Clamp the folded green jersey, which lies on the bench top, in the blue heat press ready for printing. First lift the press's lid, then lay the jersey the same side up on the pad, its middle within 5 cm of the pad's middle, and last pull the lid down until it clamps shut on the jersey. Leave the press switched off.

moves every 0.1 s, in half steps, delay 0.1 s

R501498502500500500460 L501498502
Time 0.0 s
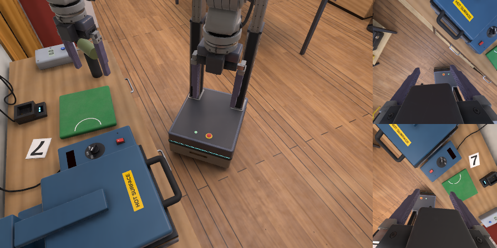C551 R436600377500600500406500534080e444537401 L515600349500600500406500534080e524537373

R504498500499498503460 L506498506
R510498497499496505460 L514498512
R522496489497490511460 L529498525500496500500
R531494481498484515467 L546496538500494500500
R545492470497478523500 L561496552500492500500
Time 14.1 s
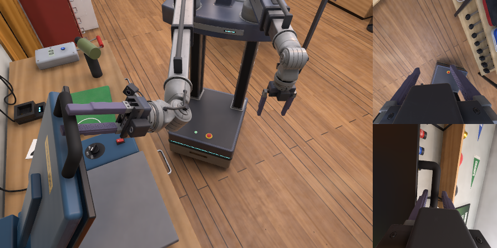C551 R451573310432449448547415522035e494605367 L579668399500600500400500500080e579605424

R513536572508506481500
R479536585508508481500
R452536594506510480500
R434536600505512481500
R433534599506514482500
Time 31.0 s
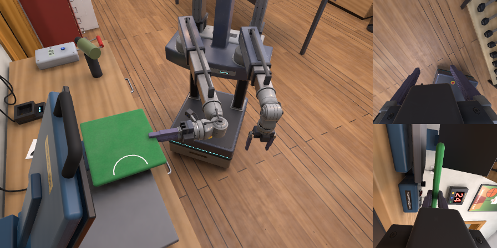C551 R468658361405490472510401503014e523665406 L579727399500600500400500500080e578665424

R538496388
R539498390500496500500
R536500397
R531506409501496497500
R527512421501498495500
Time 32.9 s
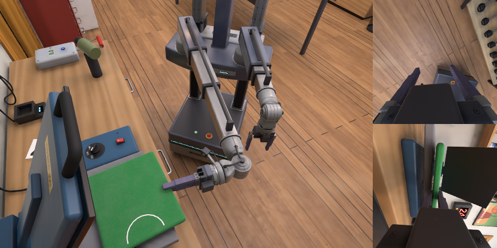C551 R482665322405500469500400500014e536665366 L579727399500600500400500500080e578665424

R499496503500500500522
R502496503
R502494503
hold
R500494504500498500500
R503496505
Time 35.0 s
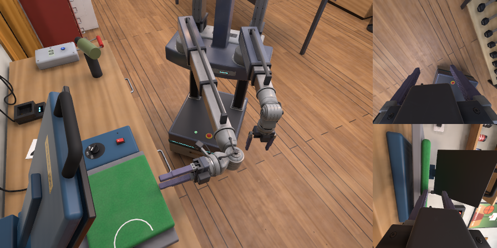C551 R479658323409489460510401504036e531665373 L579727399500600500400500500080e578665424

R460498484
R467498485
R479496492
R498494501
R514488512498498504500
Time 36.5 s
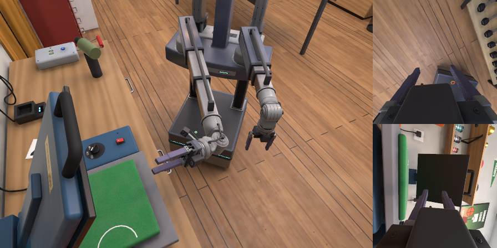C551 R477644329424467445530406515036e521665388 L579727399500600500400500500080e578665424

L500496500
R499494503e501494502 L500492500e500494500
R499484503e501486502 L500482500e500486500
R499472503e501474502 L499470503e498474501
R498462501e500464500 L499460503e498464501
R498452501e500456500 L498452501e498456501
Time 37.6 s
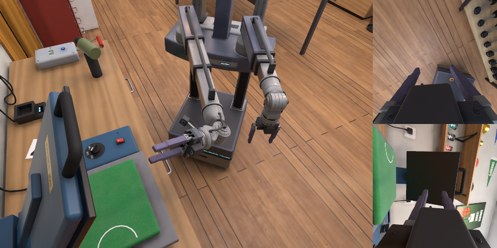C551 R477628329424465445532406515036e521650388 L579712399500600500400500500080e579650424

R501444502e500450500 L499436503e498450501
R500444500e500450500 L499436503e498450501
R498444501e500450500 L498436501e500450500
R498440501e498450501 L500434500e500450500
R498440501e498450501 L500434500e500450500
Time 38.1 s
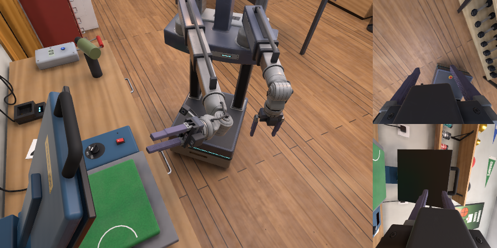C551 R477615329424465445531406515036e521638388 L579700399500600500400500500080e578638425

R499442503e500450500 L501434502e500450500
R499446503e499450503 L498436501e498450501
R499444503e498450501 L498434501e498450501
R498442501e500450500 L498434501e498450501
R498442501e500450500 L499434503e500450500
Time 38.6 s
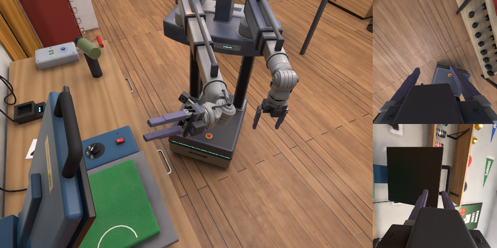C551 R477603329424465445532406515036e521625388 L579687399500600500400500500080e578625424

R498444501e500450500 L499436503e500450500
R499444503e500450500 L500436500e500450500
R499444503e501450502 L500436500e500450500
R499446503e501450502 L500438500e500450500
R498454501e501450502 L498446501e498450501
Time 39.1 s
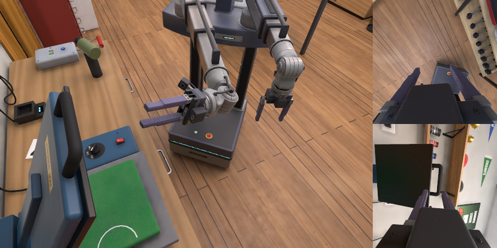C551 R477590329424465445532406515036e521613388 L579675399500600500400500500080e579613424

R498464501e501460502 L498456501e498460501
R500476500e501474502 L498472501e498474501
hold
hold
hold
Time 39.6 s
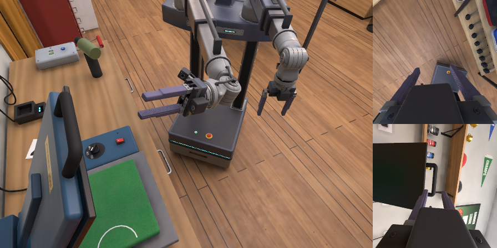C551 R477584329424467445530406514036e521605388 L579668399500600500400500500080e578605424

hold
R485492495498500501500
R469488484498500504500
R443478464496500509500
R428472450496500512500
R418468442494500513500
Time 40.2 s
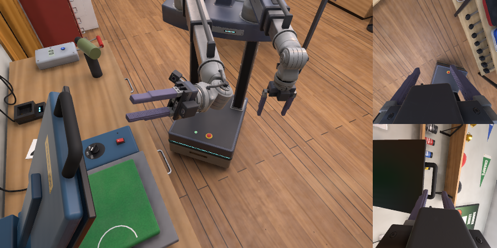C551 R470582324425463445534407516036e516605385 L579668399500600500400500500080e578605424

R421466443492500514500
R428464450493500516500
R437462458493498516500
R448462464491498517500
R455462469491500517500
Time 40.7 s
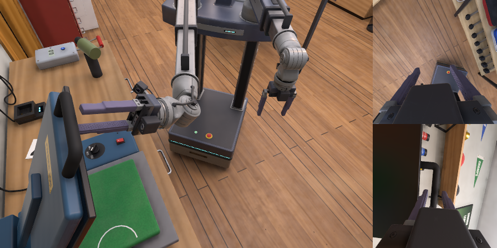C551 R453574311431451448545413522036e498605370 L579668399500600500400500500080e579605424

R467470476494500513500
R477476486495500510500
R490486495
R496492500499500503500
hold
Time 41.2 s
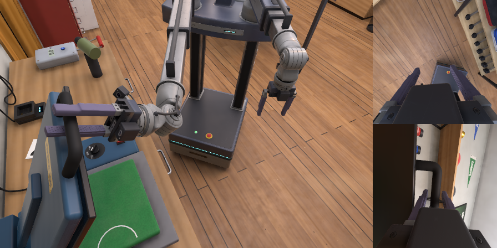C551 R447569306435443450552419525036e488605363 L579668399500600500400500500080e579605424

hold
hold
R499498503500500500464
hold
hold
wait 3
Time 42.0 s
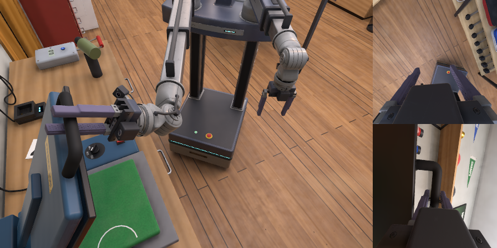C551 R447569307435443450553419525023e488605363 L579668399500600500400500500080e579605424

hold
hold
R505500504501500497500
R514510508503500493500
R531528516507500484500
R549550527512502474500
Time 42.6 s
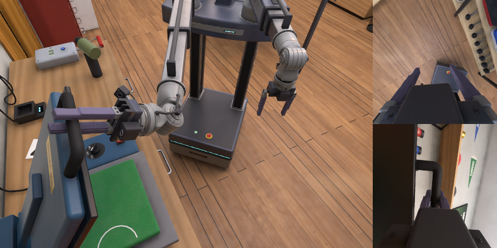C551 R448571307434445449550417525019e489605363 L579668399500600500400500500080e578605424

R562568533517502466500
R566580535519500463500
R565586533520500460500
R562590533520500460500
R556592531520500460500
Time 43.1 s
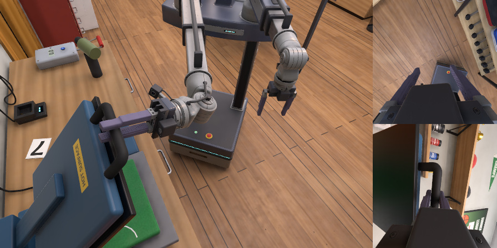C551 R462587314422472444526404513019e507605373 L579668399500600500400500500080e579605424

R553594529520500460500
R546596526519500458500
R542594524520500460500
R538598524519500458500
R534594522520500460500
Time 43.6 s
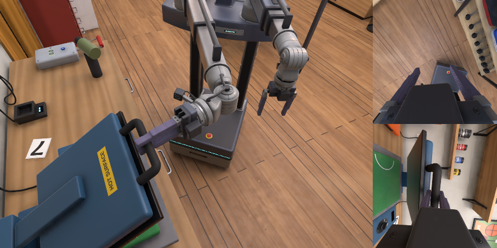C551 R474609319419506442494400498020e520605380 L579668399500600500400500500080e579605424

R530594519519500458500
R526592517519500458500
R524592516521500457500
R520588514519500458500
R517584513519502458500
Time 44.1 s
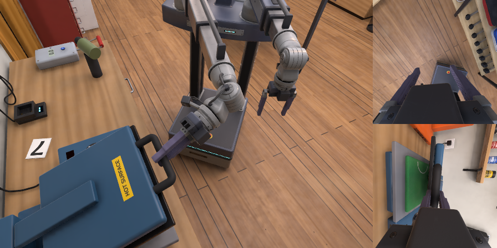C551 R481630323427540445463409482019e523605382 L579668399500600500400500500080e578605424

R514582512519502458500
R511576510519500458500
R508570509519500458500
R507562508518502461500
R506556506518502464500
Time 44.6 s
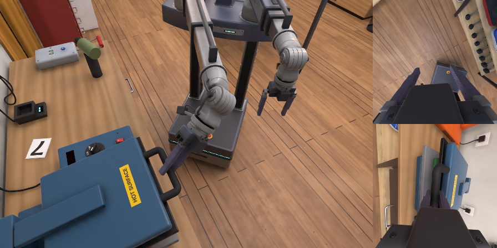C551 R485648325444569454437429469019e517605379 L579668399500600500400500500080e579605424

R503546505515500467500
R503536505511500472500
R503528505509500476500
R502520503509502480500
R502516503507502484500
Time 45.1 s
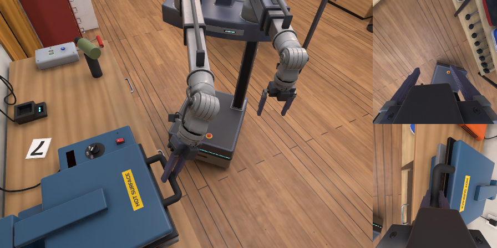C551 R486658325462585463423449463019e508605374 L579668399500600500400500500080e579605424

R502510503506502487500
R502508503504500488500
R502508503
R502508503503502493500
hold
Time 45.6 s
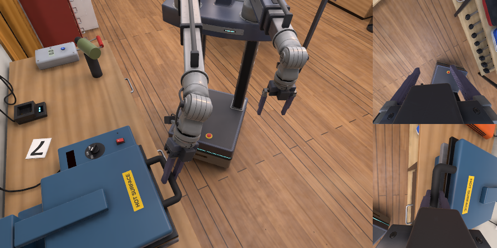C551 R486660325469588465419456461019e504605372 L579667399500600500400500500080e578605424

R502506503
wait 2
R502504503502502499516
R502502503
hold
R501496502498502501500
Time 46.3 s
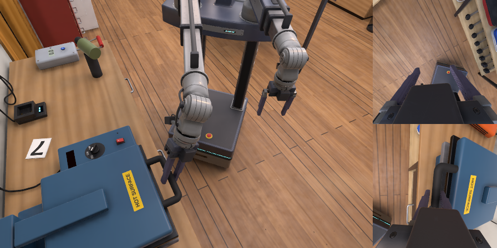C551 R486661326469589466419457461030e504605372 L579668399500600500400500500080e579605424

R499492503499500503500
R500490504499500505500 L499496503
R500484504496500512500
R506472510491500520500
R514464515488500526500
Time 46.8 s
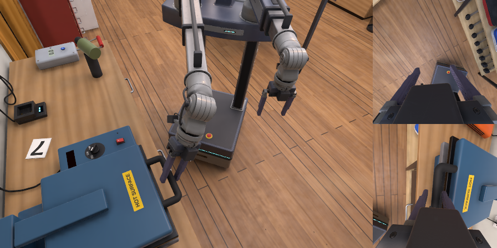C551 R487659326464586464421451462036e507605373 L579668399500600500400500500080e579605424

R522458522485500530500
R531452528485500530500
R542448535484500531500
R551446542485500530500
R557446545487500529500
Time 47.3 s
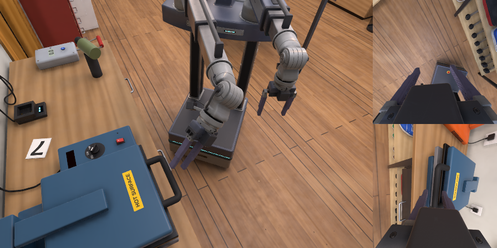C551 R494649333445570455436430470036e522605384 L579668399500600500400500500080e579605424

R549456538490500522500
R535470528492500514500
R515484514
hold
R498496501
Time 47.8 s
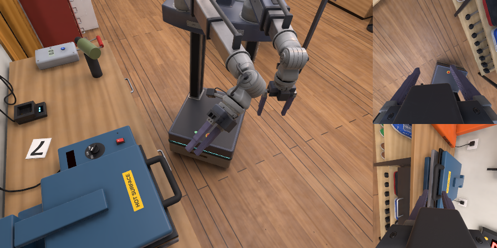C551 R503642339436558450446420475036e537605395 L579668399500600500400500500080e579605424

R500498500500500500500
hold
R499498503
hold
hold
hold
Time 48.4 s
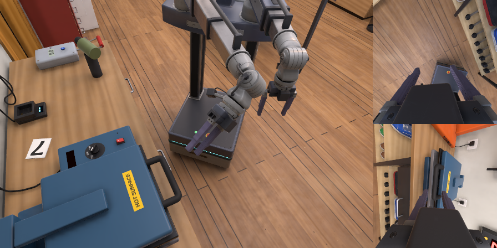C551 R503642339436558450446420475036e537605395 L579668399500600500400500500080e579605424

hold
hold
hold
hold
hold
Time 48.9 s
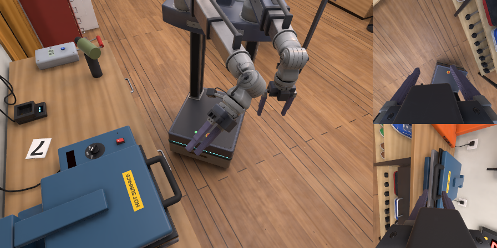C551 R503642339436558450446420475036e537605395 L579668399500600500400500500080e579605424

hold
hold
hold
hold
hold
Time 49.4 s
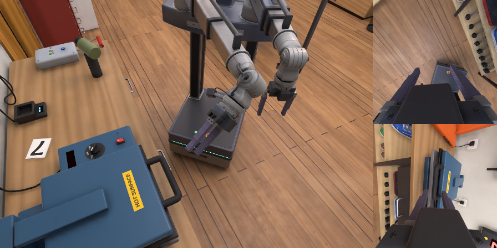C551 R503642339436558450446420475036e537605395 L579668399500600500400500500080e579605424

done
